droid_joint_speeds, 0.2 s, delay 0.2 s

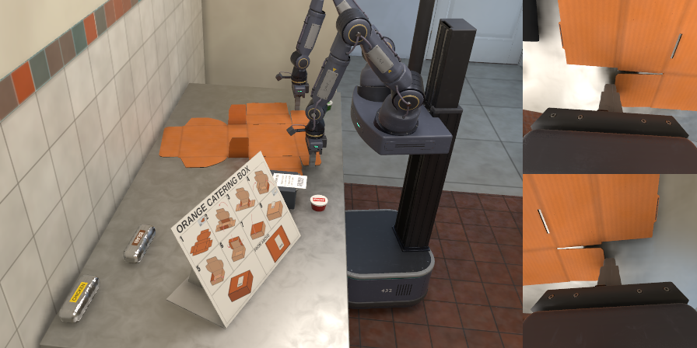R joints -8 42 -21 120 -22 17 14, 379 -241 30, 0 -1 -100, -2 -100 1, 0. L joints -8 43 -19 120 -27 18 20, 381 227 28, 0 1 -100, -1 -100 -1, 0. Torso joints 556. Base. Camera 689 1823 1046, -6 -83 -55, -100 6 2

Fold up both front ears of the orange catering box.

[-0.18, -0.19, 0.00, 0.03, 0.04, 0.21, 0.08, 1.00, -0.15, -0.19, 0.03, 0.02, 0.06, 0.21, 0.05, 1.00, 0.000, 0.000, 0.000, 0.00]
